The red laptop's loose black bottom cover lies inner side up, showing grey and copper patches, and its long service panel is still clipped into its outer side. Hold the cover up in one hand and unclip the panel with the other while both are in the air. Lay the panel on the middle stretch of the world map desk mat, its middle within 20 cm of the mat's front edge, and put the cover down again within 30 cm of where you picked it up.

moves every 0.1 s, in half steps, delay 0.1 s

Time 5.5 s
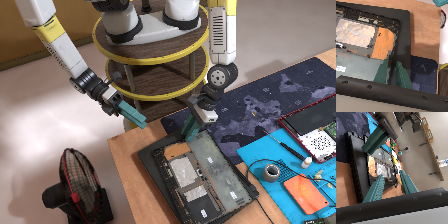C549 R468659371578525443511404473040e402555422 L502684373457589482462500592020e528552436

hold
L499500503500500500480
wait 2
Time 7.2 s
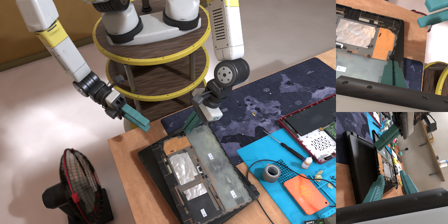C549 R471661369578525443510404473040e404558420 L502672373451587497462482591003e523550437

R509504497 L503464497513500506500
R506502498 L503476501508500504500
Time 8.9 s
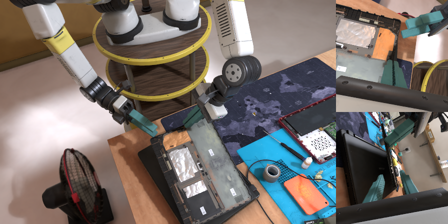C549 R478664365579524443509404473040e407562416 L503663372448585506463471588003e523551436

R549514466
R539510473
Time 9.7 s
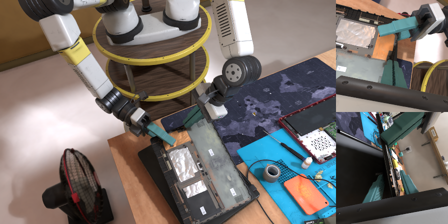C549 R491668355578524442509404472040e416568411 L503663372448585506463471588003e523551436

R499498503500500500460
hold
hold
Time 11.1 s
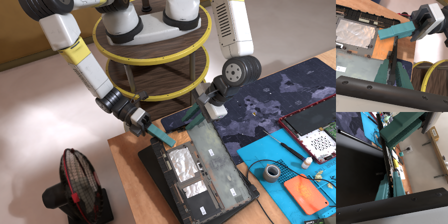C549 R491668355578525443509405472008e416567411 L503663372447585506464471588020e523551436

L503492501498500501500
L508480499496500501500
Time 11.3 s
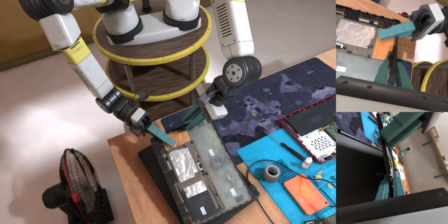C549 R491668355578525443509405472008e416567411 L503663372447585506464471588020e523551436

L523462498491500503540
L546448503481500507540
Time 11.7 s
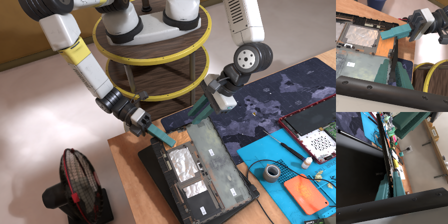C549 R491668355578524443509405472008e416567411 L510654372444583497464479591025e527546441

R508464504508502493500 L589460524467500514540
R510442505515504488500 L588464526467500514535
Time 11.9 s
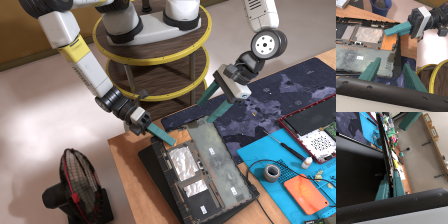C549 R492666355578525443508405469008e416566411 L519650374441580487465488593068e534541447

R513430508520504485500 L578466523467500514500
R518426509522504479500 L567468521467500514500
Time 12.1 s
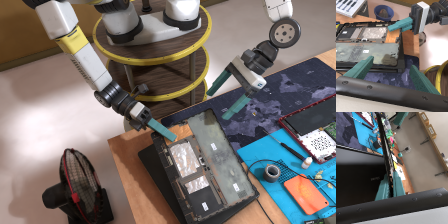C549 R493659356578525443503407463008e416561414 L529646376437574478465499594092e542539453

R520432508526506478500 L555472519467500514500
R522438509528506477500 L546472516464500513500
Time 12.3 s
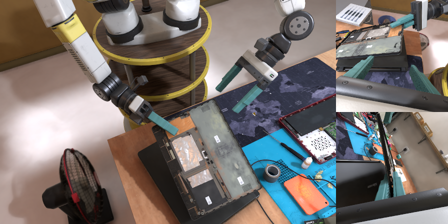C549 R495651356579525444495411454008e415555418 L536643378433568468465509593092e549538458

R523444511528506477500 L537474515464500513500
R523450511528504477500 L526474514467500514500
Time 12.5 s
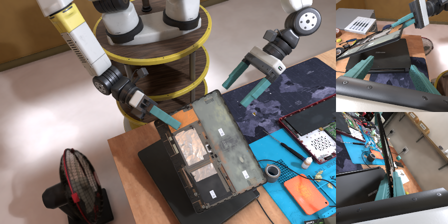C549 R498645357580525445488418444008e415550422 L540640380430559460464520591092e555538462

R522456509528504477500e489484517 L517476511467500514500
R522458509528506477500e490486514 L510478509467500514500
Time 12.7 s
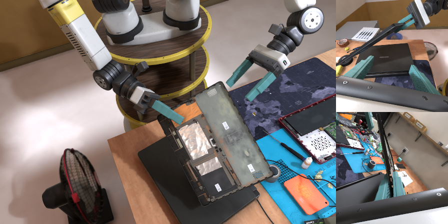C549 R500640358581525447480426435008e414547424 L543637381428550453463529588092e559539465

R523460511526506478500e495486515 L503478508465500514500
R525462512526506478500e498488511 L496480508465500514500
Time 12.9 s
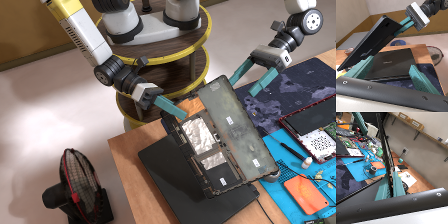C549 R503636359582525448473436428008e413544427 L544635382425540447461538584092e563540467

R525464510528506477500e495490510 L490482508466500512500
R523466511528504477500e494492508 L485482505466500512500
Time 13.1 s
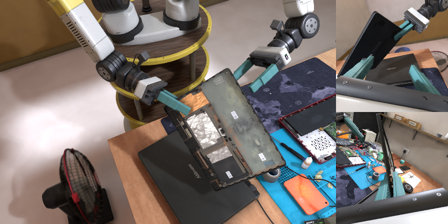C549 R506632360582524448467446422008e413543428 L543633383424529442459547578092e567543468

R522466509528504477500e494494508 L482482502467500514500
R524466508529506479500e496494508 L482482502465498514500
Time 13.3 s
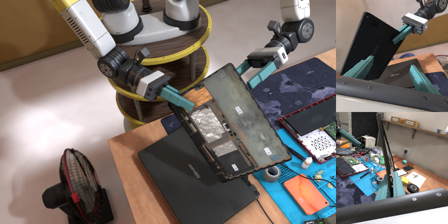C549 R508628361583523450462458417008e413541430 L542631383423518439456555571092e570545469

R525466510529506479500e496494508 L480482498465498514500e526542484
R524466513528504477500e496496506 L477482495466500512500
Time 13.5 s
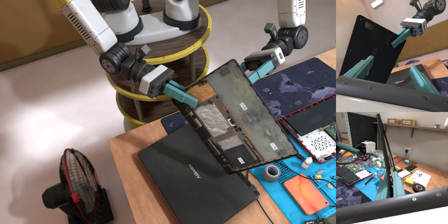C549 R511625362584523450457471414008e413540431 L540629383423505437453562563092e574549468

R520468510526504478500e495498504 L475482490466500512500
R518472509523504481500e494500502 L475484483465500514500
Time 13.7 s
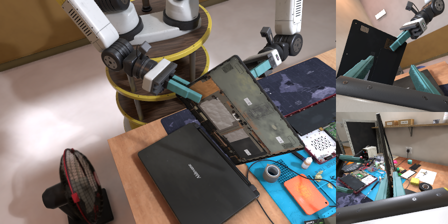C549 R514622363585522452454485412008e412539432 L537627382423494437450567555092e576553466

R515478507516504486500e496500501 L471486472467500514500
R510484505509502490500e497502499 L466488457470500511500
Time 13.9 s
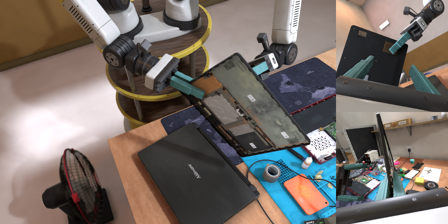C549 R516619364585521452452495412008e412539433 L535626379423482439446571546092e579559464

R504490505506502494500e497504497 L467490454475500509500
L475494464484500508500
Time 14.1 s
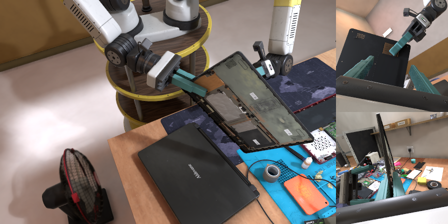C549 R517618364585520452451499413008e412538433 L531625374424472441444574538092e580566460

R499498503 L485496480491500505500
L494498494496498501500
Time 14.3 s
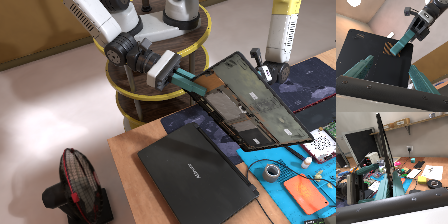C549 R517618364585520452451500413008e412538433 L529624370425467443442574534092e580571456

hold
L499498503
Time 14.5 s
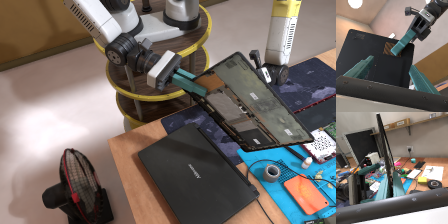C549 R517618364585520452451500413008e412538433 L528625370425466443441574533092e580572455

hold
hold
hold
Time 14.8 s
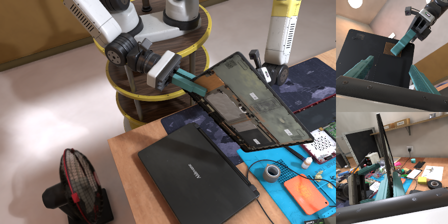C549 R517618364585520452451500413008e412538433 L528624370425467442441574533092e580572455

R498496501
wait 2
R497498503
hold
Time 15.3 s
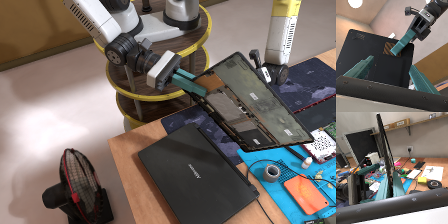C549 R517618364585520452451500413008e411538433 L528624370425467442441574533092e580572455

L498498501
L493498492
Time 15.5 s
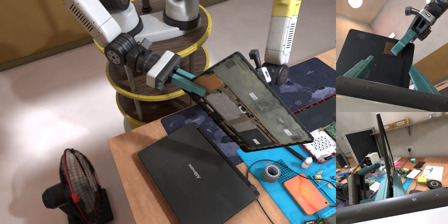C549 R517618364585520452451500413008e411538433 L528624370425467442441574533092e580572455

L488496483
L486496479500502500500
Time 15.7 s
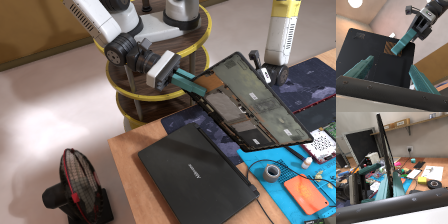C549 R517618364585520452451500413008e411538433 L528624368425467442441574533092e580572455

L486496479
L488496483
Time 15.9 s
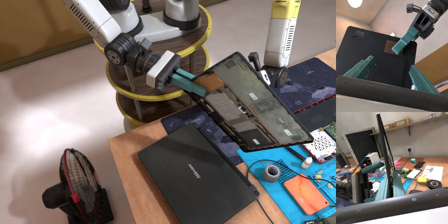C549 R517618364585520452451500413008e411538433 L526624366425467443442574534092e579573453

L490498489
L493500492
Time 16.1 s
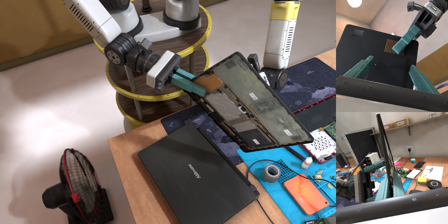C549 R517618364585520452451500413008e411538433 L525624364425467443442574534092e578573452

L493498492
L496498495
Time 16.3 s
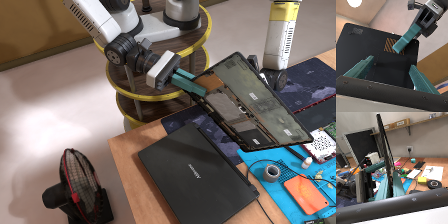C549 R517618364585520452451500413008e411538433 L525624363425467443442574534092e578574452

hold
hold
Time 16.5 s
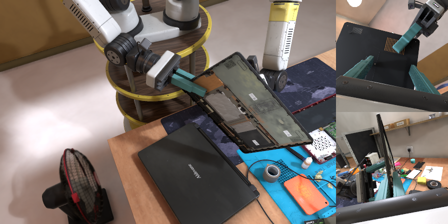C549 R517618364585520451450500413008e411538433 L524624362425467443442574534092e577574451

L498498501500498500466
hold
hold
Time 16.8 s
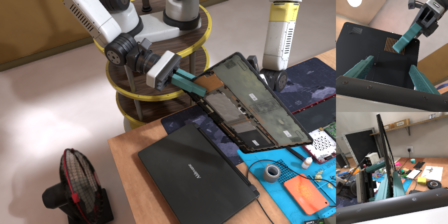C549 R517618364585520451450500413008e411538433 L524624362425467443442574534092e577574451

L499498503
hold
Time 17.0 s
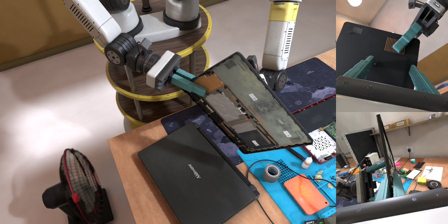C549 R517618364585520451451500413008e411538433 L524624362425467443442574534092e577574451

hold
hold
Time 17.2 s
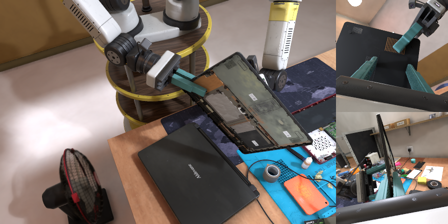C549 R517618364585520452451500413008e411538433 L524624362425467442441574533075e577574451

L501498508
L505498513
L507498519
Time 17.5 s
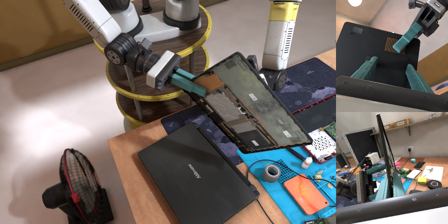C549 R517618365585520452451500413008e411538433 L525624363425467442441574533075e578574452

L509498520498502501500
R496498495498502501500 L510498524
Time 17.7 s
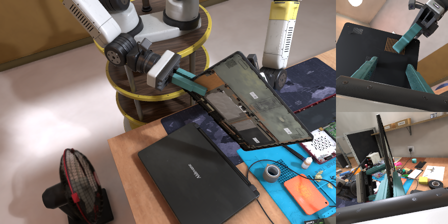C549 R517618365586520453452501412008e411539433 L525624364426467442441574533075e578573452

L511498519
L509498518
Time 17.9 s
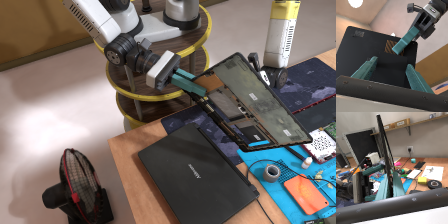C549 R517618364585520452451500413008e411538433 L527624366425466443441574533075e579573453

L507498519
L507498519
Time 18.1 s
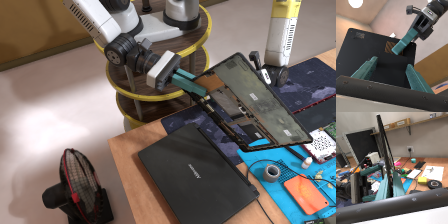C549 R517618364585521452451500413008e411538433 L528624368425466443441574533075e580573454

L507498514
L503498509
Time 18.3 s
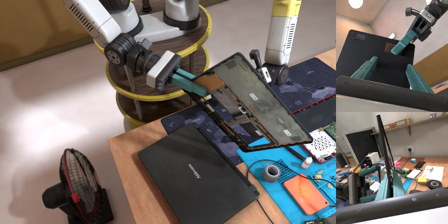C549 R517618364585521452451500413008e411538433 L529624370425466443441574533075e580572455

hold
hold
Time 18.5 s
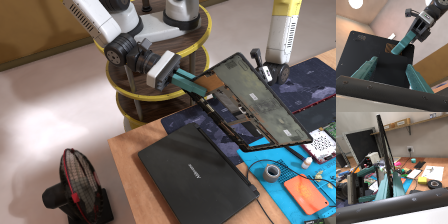C549 R517618364585521452451500413008e411538433 L529624371425466443441574533075e581572456

hold
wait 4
L494500496496500495509
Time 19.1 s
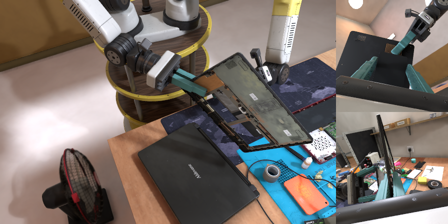C549 R517618364585521452451500413008e411538433 L529624371425466443441574533075e581572456

L492502488492502490500
L489502481488504485500
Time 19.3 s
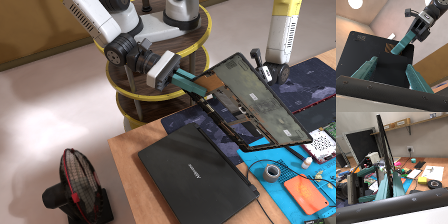C549 R517618364585521452451500413008e411538433 L529624370425467443442575533075e580572456

L489504474485504482500
L488504472486506484500
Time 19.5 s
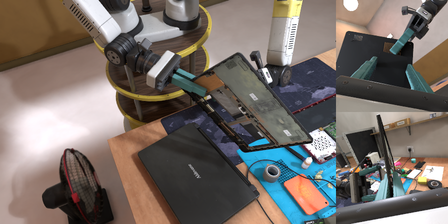C549 R517618364585521452451500413008e411538433 L528625368422468446447579530075e579573454

L488504477489506487509
L490502482493504492500
